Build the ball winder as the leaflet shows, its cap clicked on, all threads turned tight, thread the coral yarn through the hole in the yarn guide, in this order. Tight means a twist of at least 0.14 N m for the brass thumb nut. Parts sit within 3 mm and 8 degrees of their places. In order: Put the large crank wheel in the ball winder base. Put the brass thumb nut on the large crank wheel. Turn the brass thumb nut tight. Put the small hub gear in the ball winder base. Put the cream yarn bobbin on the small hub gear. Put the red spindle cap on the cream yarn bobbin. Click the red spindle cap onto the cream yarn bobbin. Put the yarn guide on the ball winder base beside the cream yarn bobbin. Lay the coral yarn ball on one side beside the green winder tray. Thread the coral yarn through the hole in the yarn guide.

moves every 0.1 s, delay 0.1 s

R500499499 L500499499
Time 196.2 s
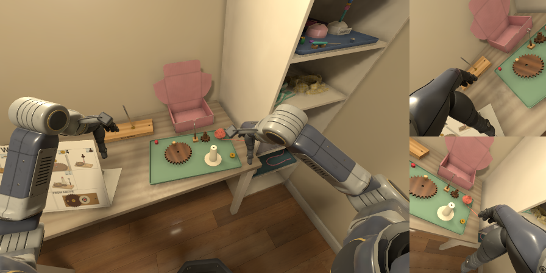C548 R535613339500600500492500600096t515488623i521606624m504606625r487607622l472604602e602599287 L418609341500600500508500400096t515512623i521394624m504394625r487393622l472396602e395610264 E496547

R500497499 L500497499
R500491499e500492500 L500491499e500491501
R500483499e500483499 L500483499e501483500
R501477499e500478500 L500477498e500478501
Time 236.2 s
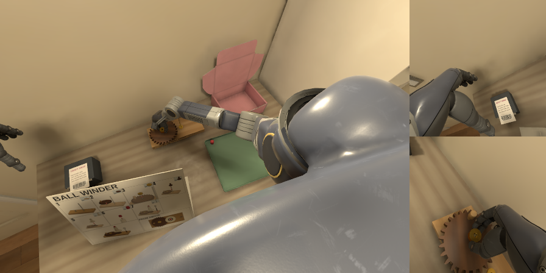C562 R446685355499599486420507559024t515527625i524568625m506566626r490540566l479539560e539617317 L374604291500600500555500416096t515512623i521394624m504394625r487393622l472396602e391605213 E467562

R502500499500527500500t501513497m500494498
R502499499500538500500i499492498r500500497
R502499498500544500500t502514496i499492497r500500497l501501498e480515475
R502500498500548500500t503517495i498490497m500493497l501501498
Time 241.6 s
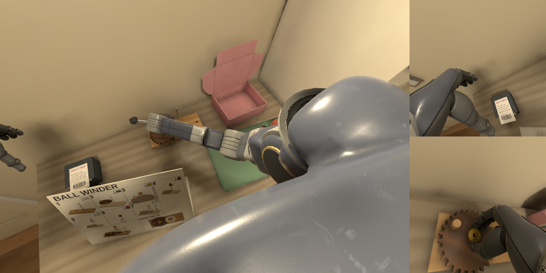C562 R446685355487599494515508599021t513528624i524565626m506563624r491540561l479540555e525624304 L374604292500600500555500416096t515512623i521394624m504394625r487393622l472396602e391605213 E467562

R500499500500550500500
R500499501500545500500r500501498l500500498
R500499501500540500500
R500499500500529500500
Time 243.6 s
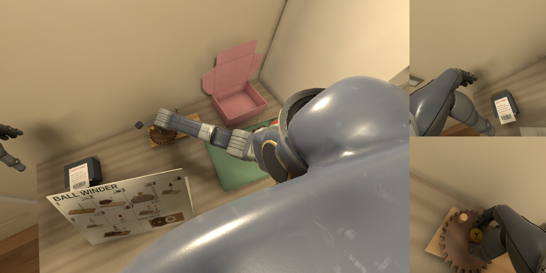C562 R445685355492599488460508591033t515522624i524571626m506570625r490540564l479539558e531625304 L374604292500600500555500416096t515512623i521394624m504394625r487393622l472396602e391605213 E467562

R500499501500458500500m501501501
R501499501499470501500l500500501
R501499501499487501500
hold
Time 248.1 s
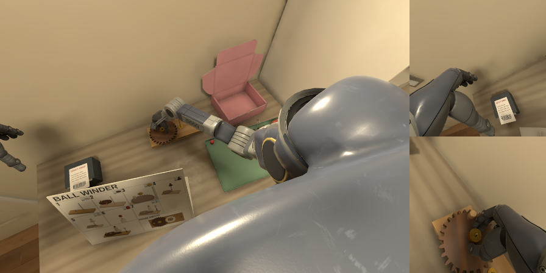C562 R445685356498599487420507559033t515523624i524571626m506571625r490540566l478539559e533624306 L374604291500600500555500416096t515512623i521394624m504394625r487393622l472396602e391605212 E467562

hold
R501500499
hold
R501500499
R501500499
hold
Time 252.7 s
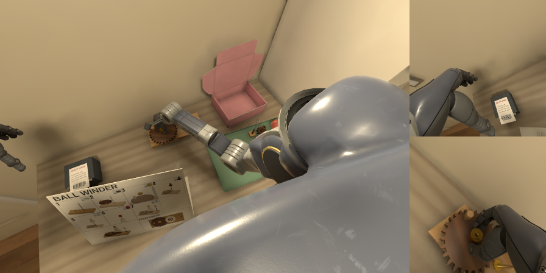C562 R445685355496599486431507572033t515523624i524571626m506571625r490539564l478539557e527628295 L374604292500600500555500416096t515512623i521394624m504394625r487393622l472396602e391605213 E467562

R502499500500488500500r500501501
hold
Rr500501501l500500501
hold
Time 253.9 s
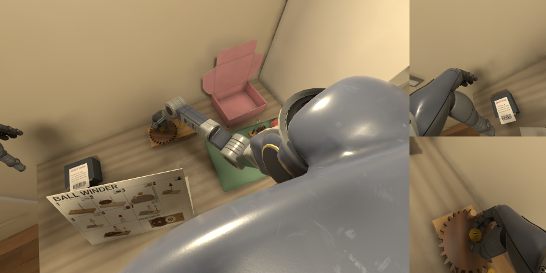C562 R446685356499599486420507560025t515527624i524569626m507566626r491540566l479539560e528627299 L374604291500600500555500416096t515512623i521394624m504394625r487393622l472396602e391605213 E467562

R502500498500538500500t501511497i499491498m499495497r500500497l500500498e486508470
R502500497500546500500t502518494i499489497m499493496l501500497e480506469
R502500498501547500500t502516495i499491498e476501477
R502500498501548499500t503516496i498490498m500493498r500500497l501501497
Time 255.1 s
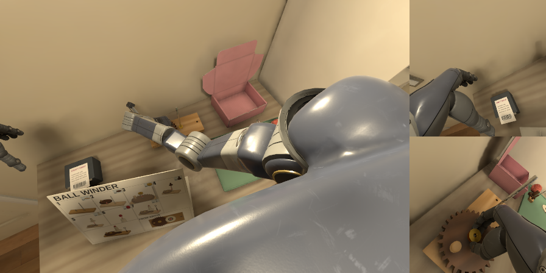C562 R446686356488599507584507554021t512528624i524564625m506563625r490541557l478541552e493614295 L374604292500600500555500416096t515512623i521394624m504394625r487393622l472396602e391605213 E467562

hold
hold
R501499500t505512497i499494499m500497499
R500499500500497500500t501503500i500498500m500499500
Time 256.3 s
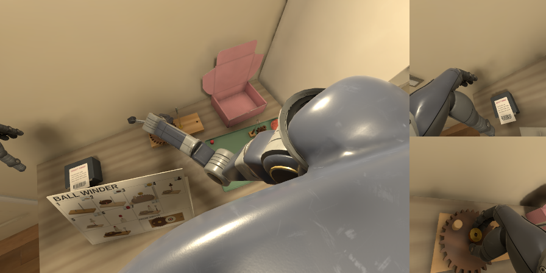C562 R445686355489599493501508600031t512523624i524570626m506569625r490541558l478541552e514628287 L374604292500600500555500416096t515512623i521394624m504394625r487393622l472396602e391605213 E467562

R500499501500452501500m501501500r500500504l500500503e527502519
R500500500500452500500l501498505e523497528
R500499500500453501500t501500500r500500503e518491536
R502500501500466501500i499501500m500501500r500500502e512490531
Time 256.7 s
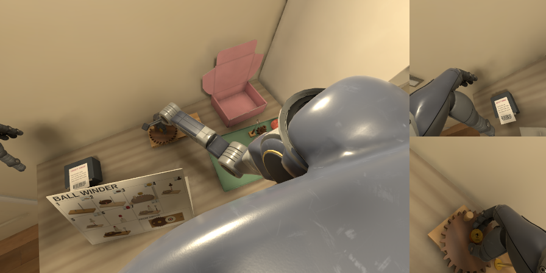C562 R445685355496599487434507575032t514523624i524570626m506570625r490540562l478540557e526629293 L374604292500600500555500416096t515512623i521394624m504394625r487393622l472396602e391605213 E467562

R503500501500485500500r500500502l500500502
R502500499499496500500r500500502
Rr500500502
R502499500r500500502
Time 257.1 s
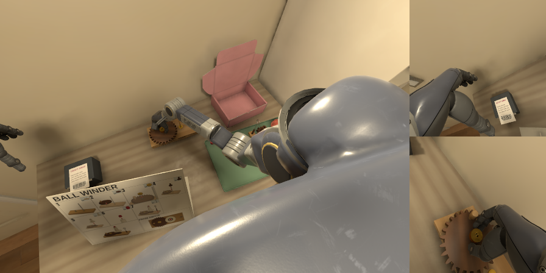C562 R445685355498599486419507558033t515523624i523571626m506571625r490540564l478539559e529626301 L374604291500600500555500416096t515512623i521394624m504394625r487393622l472396602e391605212 E467562

Ri500498500
R502500501t500504500i500494499m500495500
R502500501500501500500
R502499501t500504500i500495500m500495500
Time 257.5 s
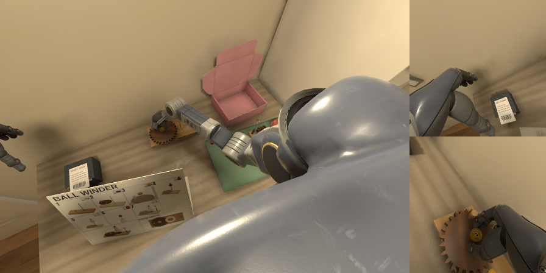C562 R445685356498599486419507558029t515525624i523568625m506569625r490540566l478539560e529626301 L374604291500600500555500416096t515512623i521394624m504394625r487393622l472396602e391605212 E467562

Rt500504500i500501500m500499500
R502499500500501500500t501500500i500499500
Rt501506499i499496499m500496499r500500499l501500499
R501499499500513500500t501512497i499492498m500493497r500500497l501500497e495504490
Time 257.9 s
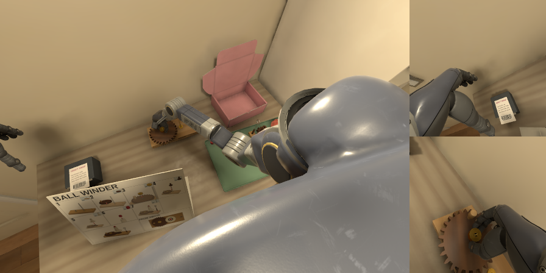C562 R446685356498599486420507559026t515527624i524568626m506568626r490540566l478539560e529626301 L374604291500600500555500416096t515512623i521394624m504394625r487393622l472396602e391605213 E467562

R501500499500532500500t501516495i499491497m500491496e487509474
R502500499500544500500m500493497r500500497e481508468
R502499499501547499500t502517495i499491498m499492498r500500497l500500498e477503474
R502499499501548499500l500500498e475498484
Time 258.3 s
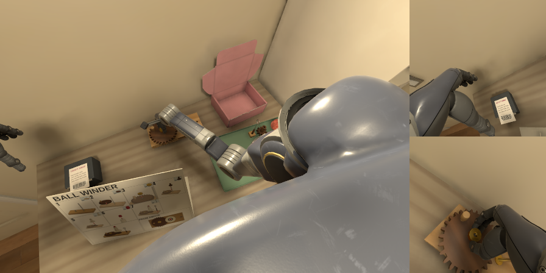C562 R445686356492599488458508590022t514528624i524566625m507565624r490540562l479540557e524629291 L374604291500600500555500416096t515512623i521394624m504394625r487393622l472396602e391605213 E467562

R502499499501549500500t502516496r500500497l500500498
R502500499500549500500t503516496r500500497l501501498
R502500500500550500500
R502500499500550500500m500494498r499501498l500501498
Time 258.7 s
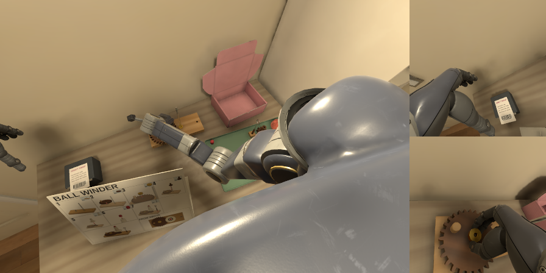C562 R445686356486599496530508595022t514528624i525565625m506564625r491540559l479540554e513627288 L374604292500600500555500416096t515512623i521394624m504394625r487393622l472396602e391605213 E467562

R501499499500545499500
R501500500500539499500
R502499500500532500500r500501499l500501498
R502499500500517500500
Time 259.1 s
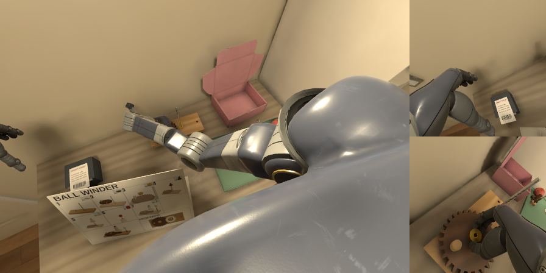C562 R445686356488599506582507557022t513528624i524565625m506564625r490541557l478541552e495615294 L375604292500600500555500416096t515512623i521394624m504394625r487393622l472396602e392605213 E467562

R502499501500505500500t505517495r500501499
hold
hold
R502499500t503512497i499495498m500496498r500501500
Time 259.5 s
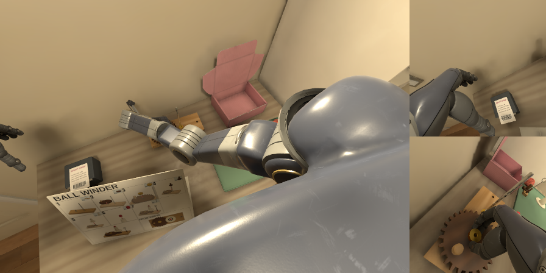C562 R445686356489599507587506549022t514528624i524565625m506564625r490542556l478542551e490609297 L375604292500600500555500416096t515512623i521394624m504394625r487393622l472396602e391605213 E467562

R502500499500497501500t500503500i500499500m500499500r500501500
R502500500500483501500t499499500i500501500m500501500r500499500
R502499500500469500500t499497500i500502500m500502500r500499500
R502499500500462500500t500497500i500503500m500504500
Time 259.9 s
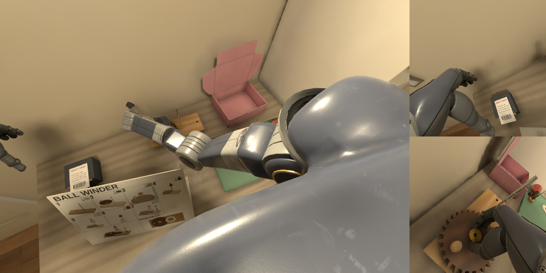C562 R446686355488599505577507563025t514526625i525566626m505565625r490542556l478542551e494614295 L375604291500600500555500416096t515512623i521394624m504394625r487393622l472396602e392605213 E467562

R502500501500455501500t500496500i500503500m500504500
R501500501500450501500t500498500m500503500
R501500501500450501500i500502500m500502500r500500502l500499501
R501499501500450500500t501500500i499501500l500498503e532511498
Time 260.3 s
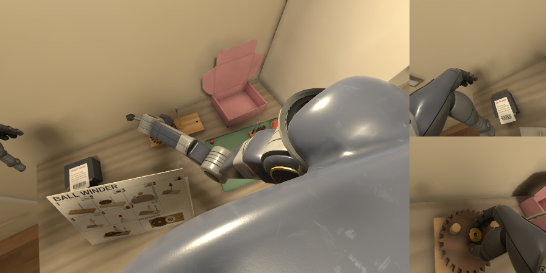C562 R445686355487599495518507598032t514523624i525570625m505569625r490541556l478542551e511626288 L374604292500600500555500416096t515512623i521394624m504394625r487393622l472396602e391605213 E467562

R500499501500450500500m501501500r500499506l501498506e530506510
R500499501500451501500r500499504e527500521
R500499501500453501500e523495528
R501499501500455501500r500500502l500500502e515490532
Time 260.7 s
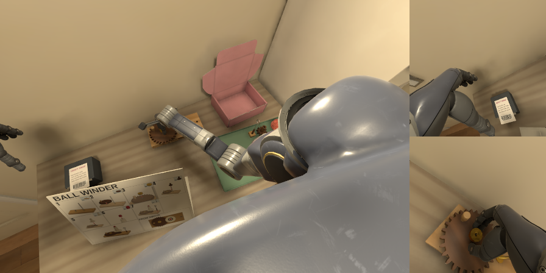C562 R445685356494599488446507584033t514523624i524571625m506570625r490540562l479539556e525629292 L374604292500600500555500416096t515512623i521394624m504394625r487393622l472396602e391605213 E467562

R502500500499468501500l500500502
R502500500499486501500r500500502
R501500499500497500500r500500502l500500502
Rr500500502
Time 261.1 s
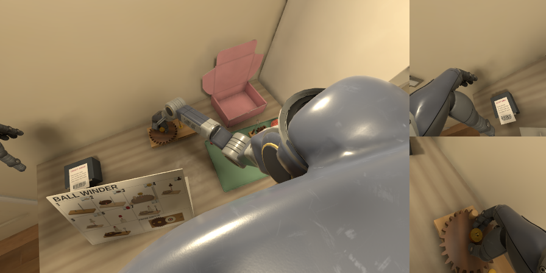C562 R445686355498599486419507558033t514523624i524571625m506570625r490540564l479539558e529626300 L374604291500600500555500416096t515512623i521394624m504394625r487393622l472396602e391605212 E467562

Rt501501500i500499500m500499500r500500502
R502499501t501505500i500495500m500495500
R502500502
R502500502500501500500t500505500i500494500m500495500
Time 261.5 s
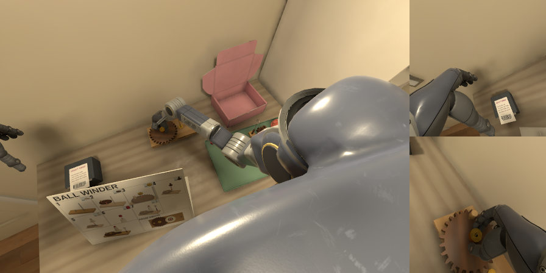C562 R445685356499599486419507558028t515525624i524568626m506568625r490540566l478539560e529626300 L374604291500600500555500416096t515512623i521394624m504394625r487393622l472396602e391605213 E467562

Rt500504500i500499500m500501500
R502499499500501500500t500505499i499497499m500498499
Rt501511497i499494498m500495498r500500497l501500498
R501500500500513500500t501516495i498490497m499491497e496504491
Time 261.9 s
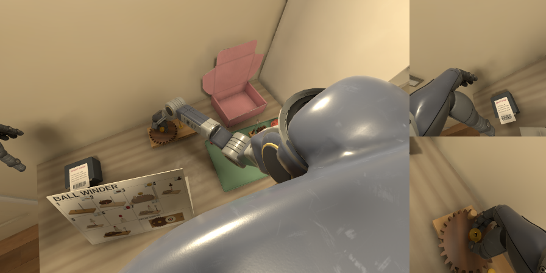C562 R446685356498599486420507559024t515528625i524567626m506567625r490540566l478539560e529626300 L374604291500600500555500416096t515512623i521394624m504394625r487393622l472396602e391605213 E467562

R501500500500532500500r500500497l501500497e488509475
R502499499500544500500t501517495i498490497r500500497e482508469
R503499499500547500500l500500498e477503474
R503500499501548499500r500500497l500500498
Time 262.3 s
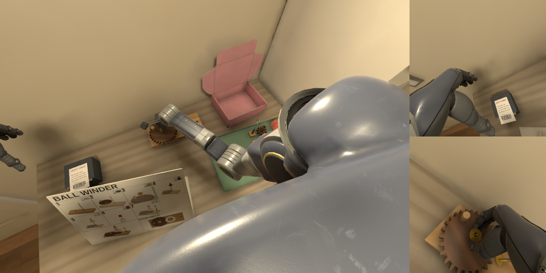C562 R445685356492599488458508590022t515528624i524566625m505565625r490540562l479539556e524629291 L374604292500600500555500416096t515512623i521394624m504394625r487393622l472396602e391605213 E467562

R503500499501549499500e473494496
R502500500500550500500r500500497l500501498
R502499500500551500500
R502499500501550499500t503517495r500501497l500501498
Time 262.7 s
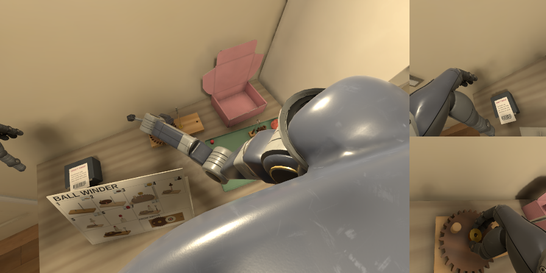C562 R445686356486599496531508595022t514528624i524565625m505564625r491540559l479540554e513627288 L374604292500600500555500416096t515512623i521394624m504394625r487393622l472396602e391605213 E467562

R502499500501544499500
R502499500500537500500i499491498l500501498
R502499500500531501500r499501499
R502499501500519500500
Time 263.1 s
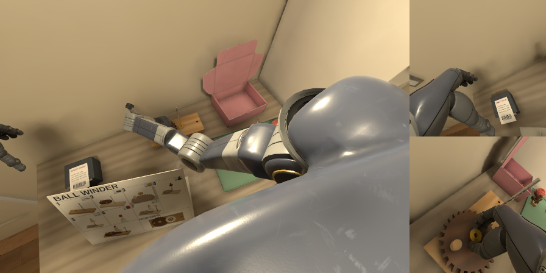C562 R446686356488599506581506558022t514528624i524565625m505564625r491541557l478541552e496615294 L375604292500600500555500416096t515512623i521394624m504394625r487393622l472396602e392605213 E467562

R503499501
Rr500502499
hold
Rt503512497i499494499m500496499r500501500
R502499499t501504500i500498500m500499500r500499500
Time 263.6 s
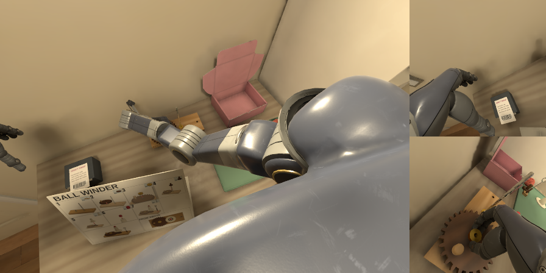C562 R445686356489599507587506549021t514528624i524565625m505564625r490543556l478542551e490609297 L375604292500600500555500416096t515512623i521394624m504394625r487393622l472396602e391605213 E467562

R502499498500496501500t500499500i500501500m500501500
R502500499500482501500t500498500i500502500m500502500r500499500
R502500500499470500500t500497499i500503499m500503499
R502499500500463500500t499496500i500503500m500504500
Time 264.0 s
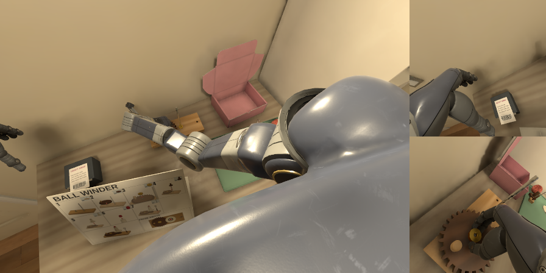C562 R446686355488599505577507564026t514526624i525567626m505566625r490542556l478542551e494614294 L375604291500600500555500416096t515512623i521394624m504394625r487393622l472396602e391605212 E467562

R502499501500456501500
R502500501500450501500t500498500i499502500r500499502l500499502
R501500501500449501500r500498502l500499503
R500499501500451500500t501500500m501501500r500499506l500499503e531510499
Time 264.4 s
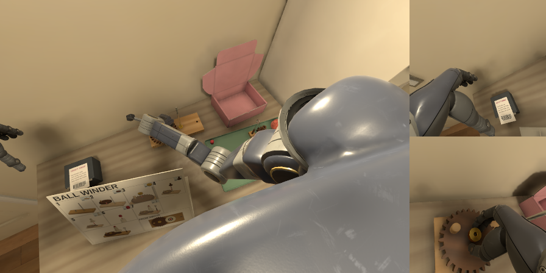C562 R446686355487599495518507598032t514522624i524570626m505569625r490541557l478541552e512626288 L374604292500600500555500416096t515512623i521394624m504394625r487393622l472396602e391605213 E467562

R500499502500452500500e528505510
R500499501500452501500r500500503l500500502e526500520
R500499500500454501500r500500502e522495527
R501499501500456501500r500500502l500500502e516491532
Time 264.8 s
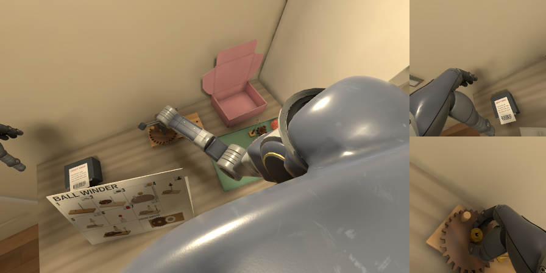C562 R445685355494599488447507585033t514522624i524571625m506570625r490540562l478540555e525629291 L374604292500600500555500416096t515512623i521394624m504394625r487393622l472396602e391605213 E467562

R502500501500466500500
R502500501500484500500r500500502l501500502
hold
Rr500500502
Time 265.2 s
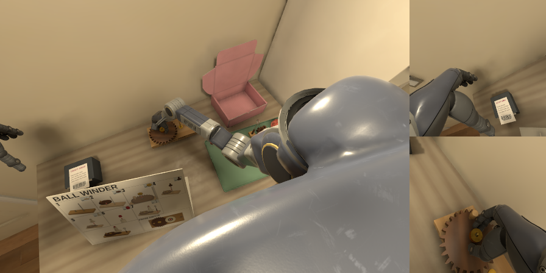C562 R445686355499599486419507558033t514522624i524571625m506571625r490540564l478540557e529626300 L374604291500600500555500416096t515512623i521394624m504394625r487393622l472396602e391605212 E467562

Rl500499501
hold
hold
R502499501l500500501
hold
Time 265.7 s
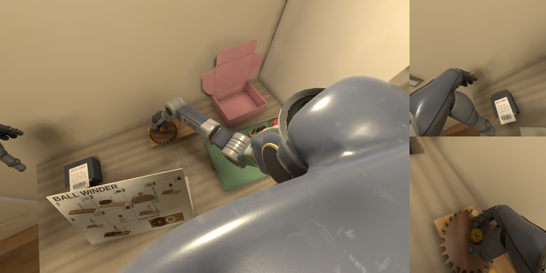C562 R445686355499599486419507558033t514522624i524571625m506571625r490540566l478539559e529626300 L374604291500600500555500416096t515512623i521394624m504394625r487393622l472396602e391605212 E467562

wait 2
R502499501t501505500i500495500m500496500
R502500503500501500500
Rt500505500i500495500m500496500
Rt500504500i500501500m500496500
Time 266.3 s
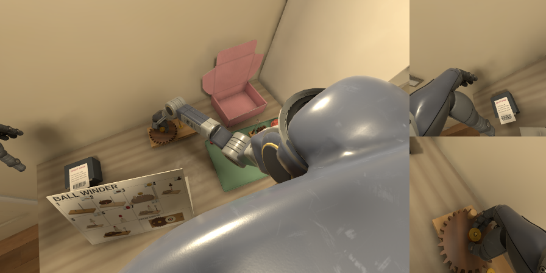C562 R446685357499599486419507559027t515526624i524568626m506568625r490540566l478540559e529626301 L374604291500600500555500416096t515512623i521394624m504394625r487393622l472396602e391605213 E467562

R502499500500501500500t500499500m500496501
R502499499500504500500t500499500m500496501
R501499499500520500500t500504499i499496499m500499499e493506483
R501500499500538500500t501511498i499493499m500497498r500500498l501500498e485509470
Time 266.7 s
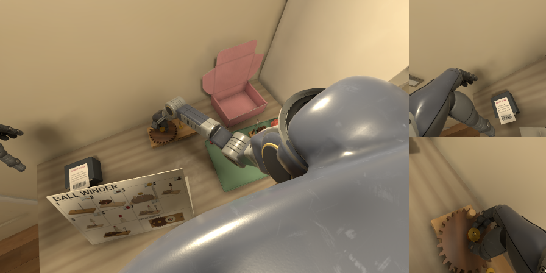C562 R446685357499599486421507561026t515526625i524569626m506564626r490540566l478540559e529626300 L374604291500600500555500416096t515512623i521394624m504394625r487393622l472396602e391605213 E467562

R502500498500546500500t501515496i499491498m500496497r500500497e480507469
R502499498501548500500t503517496i499492498m500495498l501500497e476502476
R501500498501548500500t504517495i499492498m499495498r500500497
R500500499501549500500t505516495r500500497l500500498
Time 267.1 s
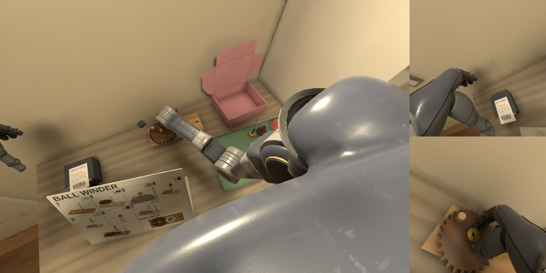C562 R446686357491599489473508596020t512529624i524566625m506562624r490540564l479540557e521629288 L374604292500600500555500416096t515512623i521394624m504394625r487393622l472396602e391605213 E467562

R500499500500551500500r500500497l500500498
R500499500500552500500t507517496i498492498m500497499r500500497l500501498
R499499501501548499500t507517495r500500497l500501498
R499499501501542499500
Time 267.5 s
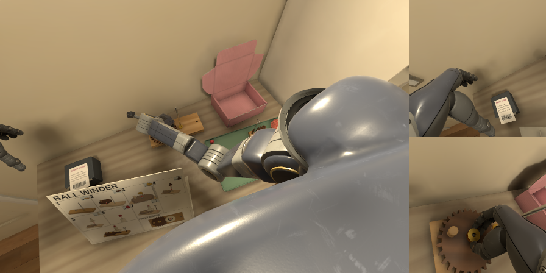C562 R446686356486599499547508588019t511529624i524565625m505560624r490540560l479540555e507624290 L374604292500600500555500416096t515512623i521394624m504394625r487393622l472396602e391605213 E467562

R500499501500538500500t508518495m500498499r500501498l500501498
R501499501500527500500
hold
R503499501500503500500t508517495r499501499l500501499
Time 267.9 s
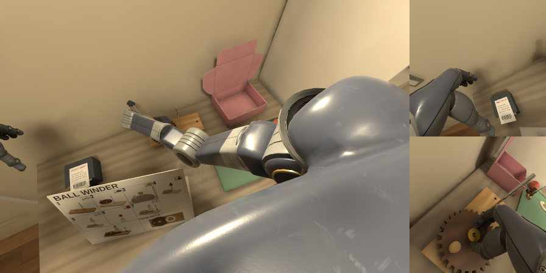C562 R446686356488599507586507551019t512529624i524565625m505560624r491541558l478541552e491611297 L374604292500600500555500416096t515512623i521394624m504394625r487393622l472396602e391605213 E467562

hold
Rt508516496
R501499502t503508498i499496499m500499500
R500499502500499500500t499500500i500501500m500501500r501500501l500499500
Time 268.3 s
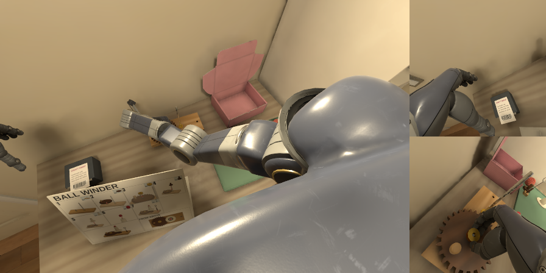C562 R446686356488599507587507549019t513529624i524565625m505560623r490542557l478542551e490610298 L375604292500600500555500416096t515512623i521394624m504394625r487393622l472396602e391605213 E467562

R500499503500490500500t499498500i500502500m500502500
R500499503500477501500t500497500i500503500m500503500
R501499502500469501500t501497500i500504500m500504500
R502499500500462500500t502497500m500506500r500499502l501500501
